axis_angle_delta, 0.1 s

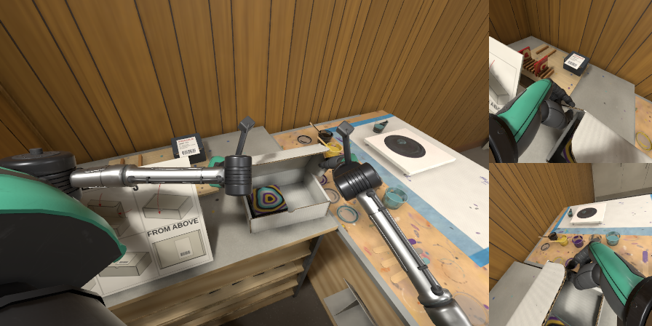R 600 70 184, 41 68 -61, 80 -59 -12, 0, tips 8 43 122, 18 56 127, 6 45 63, -10 43 56, -22 42 50. L 457 279 184, 69 -6 -72, 6 -99 13, 0, tips 7 -41 121, 16 -58 126, 6 -45 61, -10 -43 56, -22 -42 51. Base. Head 29 40. Camera 92 41 602, 64 37 -67, 48 -88 -2

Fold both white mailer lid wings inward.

right position: -0.1 0.2 -0.1; rotation: -0.40 0.47 0.78 0.8; gripper: 0.0; thumb: 0.2 1.5 -0.7; index: 0.2 -2.4 -1.0; middle: 0.0 0.0 0.0; ring: 0.0 0.0 0.0; little: 0.0 0.0 0.0
left position: -0.5 0.4 -0.3; rotation: 0.69 0.32 -0.65 9.2; gripper: 0.5; thumb: 0.6 0.8 0.3; index: -0.1 -0.6 -0.1; middle: 0.0 0.1 1.0; ring: 0.0 0.2 0.4; little: 0.0 0.1 0.3
base: 0.0 0.0 0.0
